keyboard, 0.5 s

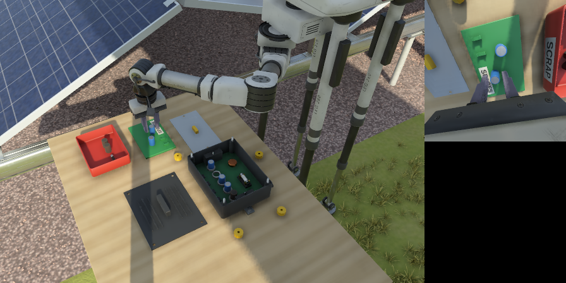R -212 877 961, 0 100 0, -87 0 -49, 30. Base. Camera 914, 0 70 71, 100 0 0

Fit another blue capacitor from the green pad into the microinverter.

> x20
